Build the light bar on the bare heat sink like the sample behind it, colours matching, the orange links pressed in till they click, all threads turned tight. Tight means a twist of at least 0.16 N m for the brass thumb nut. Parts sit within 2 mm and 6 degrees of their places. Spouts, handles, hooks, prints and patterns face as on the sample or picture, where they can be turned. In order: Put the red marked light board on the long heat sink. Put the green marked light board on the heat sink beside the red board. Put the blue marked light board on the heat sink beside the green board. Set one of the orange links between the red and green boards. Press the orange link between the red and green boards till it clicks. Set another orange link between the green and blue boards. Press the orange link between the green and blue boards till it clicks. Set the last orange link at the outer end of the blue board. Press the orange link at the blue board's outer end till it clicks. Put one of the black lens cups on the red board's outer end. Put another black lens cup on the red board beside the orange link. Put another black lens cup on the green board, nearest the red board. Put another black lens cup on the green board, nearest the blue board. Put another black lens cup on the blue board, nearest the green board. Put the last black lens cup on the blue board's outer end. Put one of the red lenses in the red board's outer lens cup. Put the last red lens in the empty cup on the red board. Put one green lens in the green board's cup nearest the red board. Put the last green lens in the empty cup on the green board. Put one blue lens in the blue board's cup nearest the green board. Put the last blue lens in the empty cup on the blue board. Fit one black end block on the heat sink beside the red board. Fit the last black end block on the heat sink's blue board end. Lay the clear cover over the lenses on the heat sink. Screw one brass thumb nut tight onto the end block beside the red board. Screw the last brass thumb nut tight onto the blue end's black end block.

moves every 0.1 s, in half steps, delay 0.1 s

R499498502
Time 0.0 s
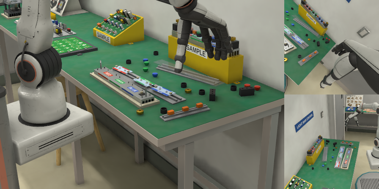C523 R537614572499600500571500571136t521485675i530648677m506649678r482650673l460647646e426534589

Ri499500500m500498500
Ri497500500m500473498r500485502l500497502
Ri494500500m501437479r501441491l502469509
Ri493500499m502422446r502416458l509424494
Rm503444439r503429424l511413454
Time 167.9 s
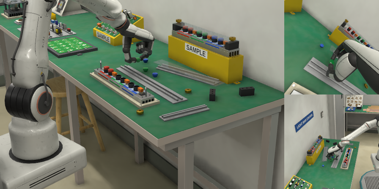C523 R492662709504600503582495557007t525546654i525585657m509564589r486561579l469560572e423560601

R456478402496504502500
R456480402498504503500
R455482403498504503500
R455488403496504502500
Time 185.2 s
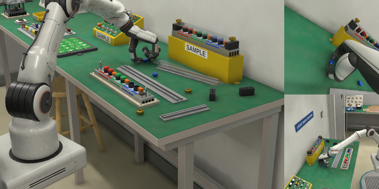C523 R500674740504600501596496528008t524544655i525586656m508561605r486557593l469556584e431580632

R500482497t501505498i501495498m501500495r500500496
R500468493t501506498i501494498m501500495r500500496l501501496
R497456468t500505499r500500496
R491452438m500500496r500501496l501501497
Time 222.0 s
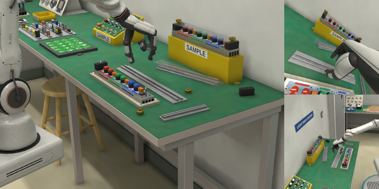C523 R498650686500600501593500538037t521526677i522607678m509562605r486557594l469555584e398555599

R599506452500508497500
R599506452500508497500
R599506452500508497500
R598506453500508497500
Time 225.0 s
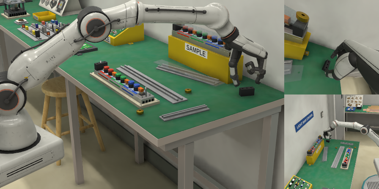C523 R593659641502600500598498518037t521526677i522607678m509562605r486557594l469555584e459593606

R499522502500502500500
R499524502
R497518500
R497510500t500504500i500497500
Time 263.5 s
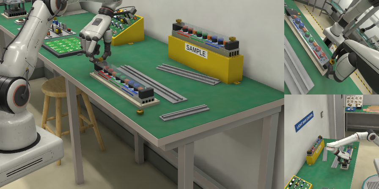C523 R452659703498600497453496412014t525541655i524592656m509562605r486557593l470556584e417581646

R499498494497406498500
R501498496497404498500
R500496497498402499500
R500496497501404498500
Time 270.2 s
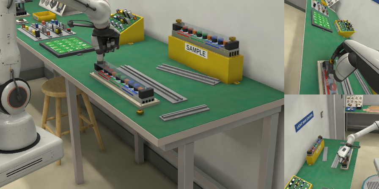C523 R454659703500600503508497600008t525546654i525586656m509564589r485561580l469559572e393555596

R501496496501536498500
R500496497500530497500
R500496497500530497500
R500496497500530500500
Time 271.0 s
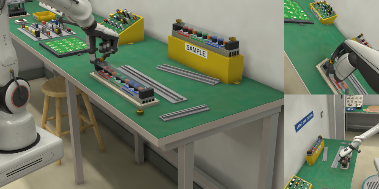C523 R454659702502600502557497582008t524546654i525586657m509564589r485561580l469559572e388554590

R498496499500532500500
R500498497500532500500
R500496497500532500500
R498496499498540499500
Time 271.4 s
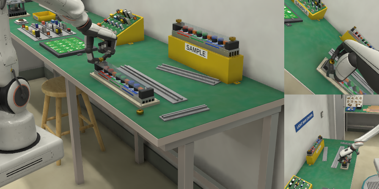C523 R454659702503600502575496566008t524546654i525585657m509564589r485561580l469559572e388554590

R497496498498556499500
R497496498500570500500
R497496500500580500500
R497496500497586500500
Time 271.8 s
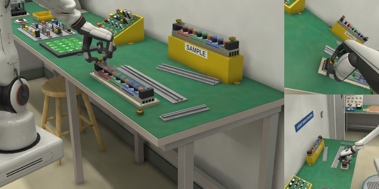C523 R454659702504600501595496531008t524546655i525585657m509564589r485561580l469559572e390555596

R497498500497592500500
R496498499497594500500
R496498499498594503500t503507497
R497498500498594503500
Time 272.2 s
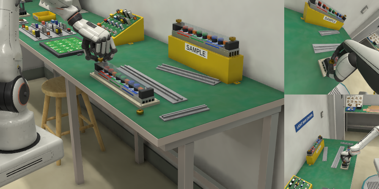C523 R453658702505600499593495464008t523545655i525585657m509564589r485561580l469559572e394558616

R497498500498594503500
R497498500498594503500
R497500500498596503500
R497500500500596503500
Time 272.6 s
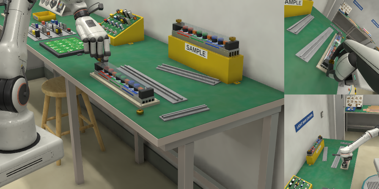C523 R452658702503600496547495412008t525545655i525585657m509564589r485561580l469559572e401568635

R498500499500594503500
R500500500500596503500
R500500500502596504500
R500500500502592504500
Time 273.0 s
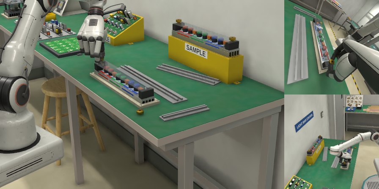C523 R452659703501600495478495403008t525546655i525585657m509564589r485561580l469559572e412579646

R500500500502586504500
R501498498505580504500
R501498498506576502500
R500498497505562504500
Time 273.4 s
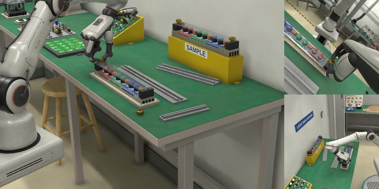C523 R452659703498600495423496436008t525545654i525585657m509564589r485561580l469559572e421582644

R500498497505546504500t501505499i501496498
R500498497506524502500t500501500i500499500
R500498497504508501500t500499500i500501500
Rt501499500i500501500
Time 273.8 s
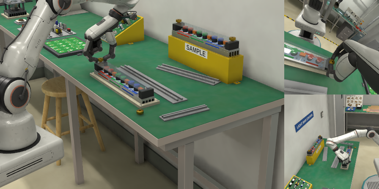C523 R452659703497600497406496466008t524545655i526585657m509564589r485561580l469559572e423578639

R500498500503500502500t501498500i500502500
Rt501498500i500503500
Rt500496500i499504500
Rt500498500i499504500m500499502r500499501l500499501
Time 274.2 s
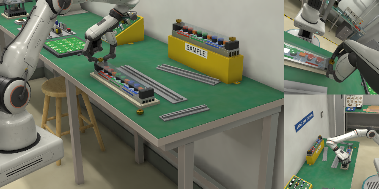C523 R452659703496600498406496467012t525543655i525588657m509564589r485561580l469559572e424578638

Rm500499508r500499502l501498505
R500498497m500499508r500497509l500498504
R500498497500494500500t500501500m500500509r501497507l501498508
R500498497500476500500m500500508r501496506l501499505
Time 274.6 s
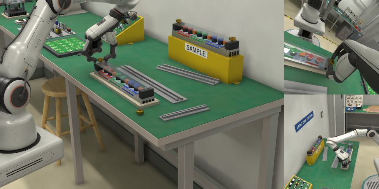C523 R452659703496600498406496467015t525541655i524592657m509563596r486559583l469557576e424578638

R497500498500454500500m500499507r500498504l501500504
R497500498498438499500m499500503r500500503l501500502
R498498496498428499500m499500502r500500502l500500502
R498498496497420500500r500501502l500500502
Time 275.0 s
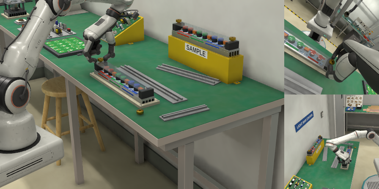C523 R452659703497600498420496440014t525541655i524592657m509562604r486556591l469556582e422581643

R498498496497412500500r500501502l500500502
R498500496497408498500m500500501
R498498496497404498500r500501502l501499501
R498498496498404499500
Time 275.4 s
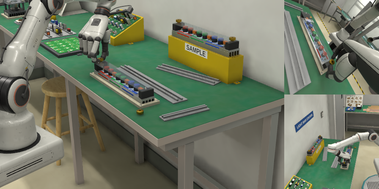C523 R452659703498600497472496404014t525541655i524592657m508562605r486557593l469556584e414580646

R501496496498404499500
R501496496500404497500
R501496496501404498500
R501494496501404498500
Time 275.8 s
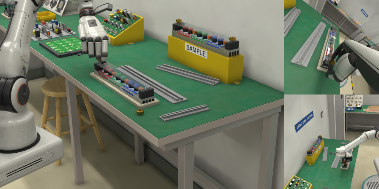C523 R452659702501600495542496410014t525541655i524592657m509562605r486557594l470555585e403570637

R500494497501406498500
R500496497501406498500
R501496496501406498500
R501496496501406498500
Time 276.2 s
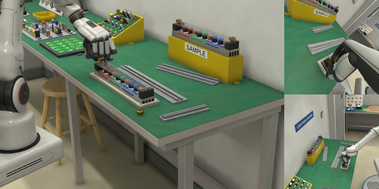C523 R453659702503600497592496460014t525541655i524592657m509562605r486557594l470555585e395559618

R502496497504408498500
R501498498506414499500
R501498496503424500500
R502498497503430500500
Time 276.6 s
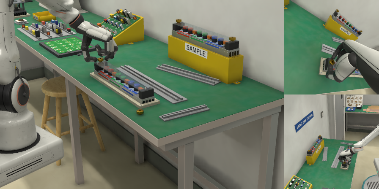C523 R453659702504600499596496527014t525541655i524592657m509562605r486557594l470555585e390555598

R501496498504444501500
R503496500504458501500
R503496500503468500500
R502498497503470500500
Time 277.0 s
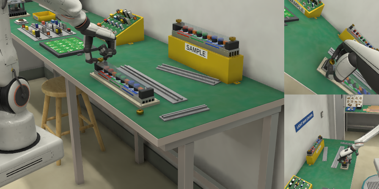C523 R454659702503600501576497565014t525541655i524592657m509562605r486557594l470555585e388554591

R502498497503468500500
R504498498502470501500
R503498500502470501500
R503498500502470501500
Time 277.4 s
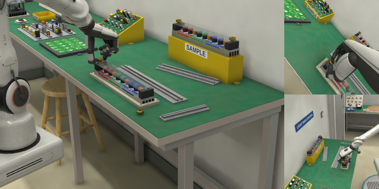C523 R454659702503600502558496581014t525541655i524592657m509562605r486557594l470555585e388554590

R501500498500470500500
R501500498500470500500
R500500500502470501500
R501498498502470501500
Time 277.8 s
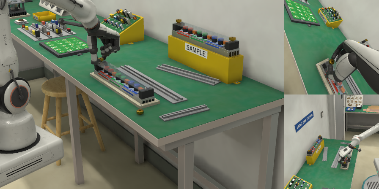C523 R454659702503600503538496592014t525541655i524592657m509562605r486557594l470555585e389554591

R501498498500466500500
R500498500499456502500
R500500500500452503500
R500500500502448501500
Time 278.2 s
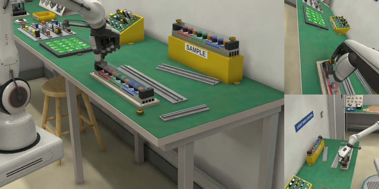C523 R454659703502600503512496599014t525541655i524592657m509562605r486557594l470555585e392555595

R500500500500438500500
R499500502499426502500
R498502499498418503500
R498502499499410502500
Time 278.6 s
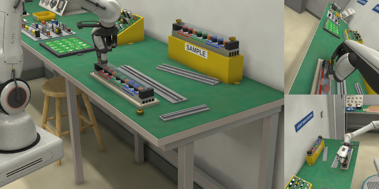C523 R453658703500600504466496594014t525541655i524592657m509562605r486557594l470555585e402557604

R498500499499404502500
R497500498496404502500
R497502498494416501500
R498502499494434501500
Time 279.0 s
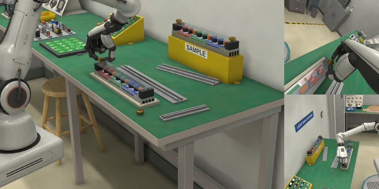C523 R453658704497600504414496550014t525541655i524592657m509562605r486557594l470555585e416564619

R498502499496456502500
hold
hold
R501498496497500500500
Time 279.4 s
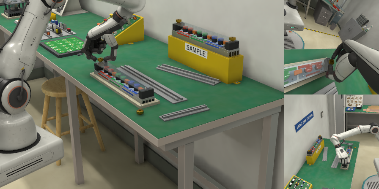C523 R452659704496600503402495518014t525541655i524592657m509562605r486557594l470555585e422570627

R500498497
hold
Rt500505500i501494500
hold
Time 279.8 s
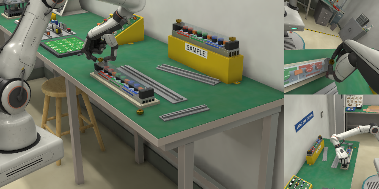C523 R452659704496600501402495518014t525541655i524592657m509562605r486557594l470555585e422570627

Ri501494500
Rt500498499i500499499
Rt500501499i500497498m500500499r500500499l500500499
Rt500504498i500495497m500500496r500500496l500500497
Rt501506498i501493497m500500495l501500496
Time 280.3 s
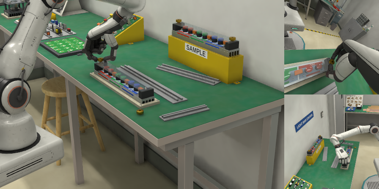C523 R452659704496600501402495518009t525544654i525587657m509562605r486557594l470555584e422571627

R500498497m500500495r500500496l501501496
R500498497500510500500t500506498i501493498m500500496r499500496l501501496
R502498497500530500500m500500496r499500496l501501496
R504498495500554500500m500500496r500501496
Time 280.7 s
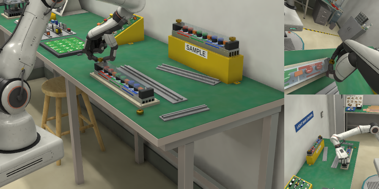C523 R452659704496600501403496524008t524545654i525586657m509562598r486557588l470556579e421570627

R504498495500578500500t501506498m500500496r500501496l500501497
R505498496501590498500i501493497m500500496r500501496l500501497
R504496495504596498500m500500496r500501496l500501497
R504498495504594498500m500501496l500501497
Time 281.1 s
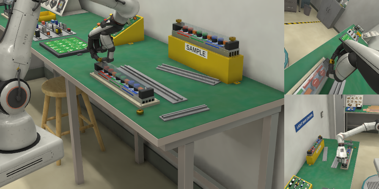C523 R453659704497600501433497574007t524545654i525586657m509562593r486558583l470558575e414562616

R504498495502588497500r499502498
R502498494502584497500m500502498r499502498l500501499
R502496494504568495500
R501496496504554495500
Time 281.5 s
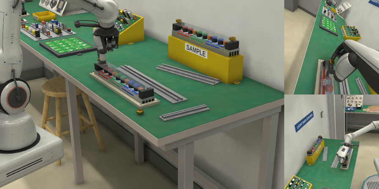C523 R453659703498600503491497600008t524545654i525586657m509564590r486560580l469559573e399556601

R501498496501548496500
R501498496500546497500
R502498497501540498500
R501498496501532498500
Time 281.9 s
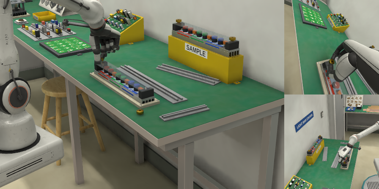C523 R454659703501600503526497596008t525545654i525586657m509564589r486560580l469559572e391555594

R500498497501530498500r500501499
R500498497501530498500
R500496497501530498500
R500498497500530500500
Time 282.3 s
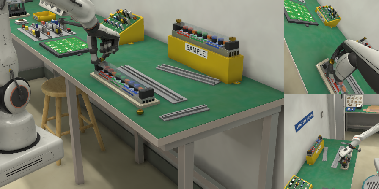C523 R454659702502600503548496588008t525545654i525586657m509564589r486561580l469559572e388554591

R498498499500530500500
R498496499498532499500
R498496499498532499500
R500498497500532500500
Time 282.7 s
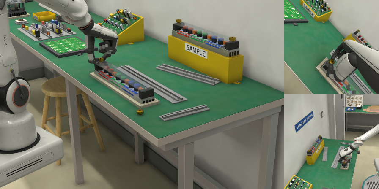C523 R454659702503600502567497574008t524545654i525586657m509564589r486561580l469559572e388554590

R500498497500532500500
R498498499500534500500
R497498498498550499500
R497496498498566499500
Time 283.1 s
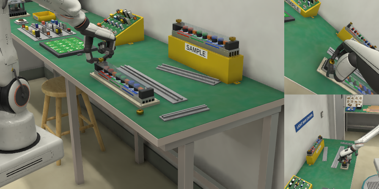C523 R454659702503600501584496554008t524545654i525586657m509564589r486561580l469559572e388554591

R496496499498574499500
R497496500500582500500
R497498500500590500500
R497498500497594500500
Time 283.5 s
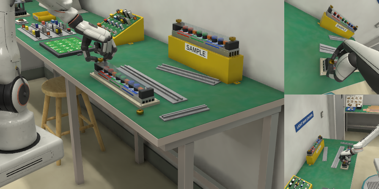C523 R453659702505600500600495498009t524545655i525585657m509564589r486561580l469559572e391555603

R497498500496594502500
R497498500498594503500
R497498500499596502500
R497500500499596502500
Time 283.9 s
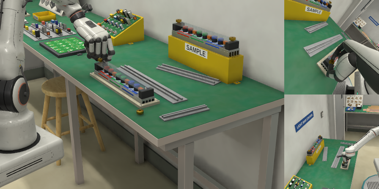C523 R453659702504600497574495433009t524545655i525585657m509564589r486561580l469559572e396562624

R497500500498596503500t502508497i501492497
R497500500498596503500
R497500500500594503500
R497500500500594503500
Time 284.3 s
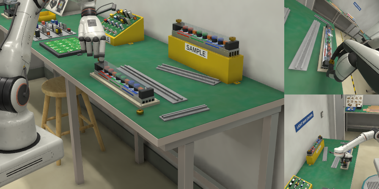C523 R452659702502600495511494401008t524545655i525585657m509564589r486561580l469559572e406573642

R497500500502594504500
R499500502503594502500
R500500500503590502500
R500500500503584502500
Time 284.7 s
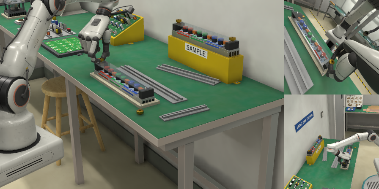C523 R452659703500600495444496417008t524545654i525585657m509564589r486561580l469559572e417581647

R501500498505576504500
R501498498505566504500
R501498498505554504500t502507498i501494497
R501498498506534502500t501503499i500497499
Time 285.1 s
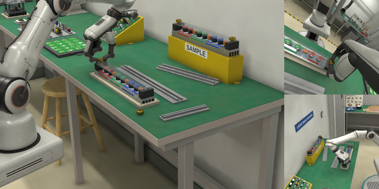C523 R452659703497600496410496457008t524545654i525585657m509564589r486561580l469559572e423580642

R500498497504514501500t501500500i500500501
Rt500499500i500501500
Rt501499500i500502500
R500500500t501498499i500502499
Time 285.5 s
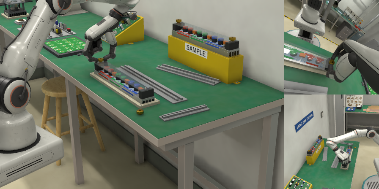C523 R452659703497600497406496467010t524543655i525586657m509564589r486561580l469559572e424578639

Rt500496500i499504500
Rt500496500i499507499m500498507r500500504l501497503
Rt500499500m500499508r500498506l501497508
Rt500501500m500500508r500495507l500498506
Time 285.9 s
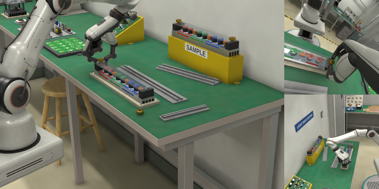C523 R452659703496600498406496467016t524540654i524592656m509563593r486560582l469557574e424579639

R500498497i500500501m500500508r500498508l500499503
R500498497502484501500i500499500m500499507r500499507l501500502
R498498496500462500500i500498500m500499506l501500502
R497500498498444499500r500500503l501500502
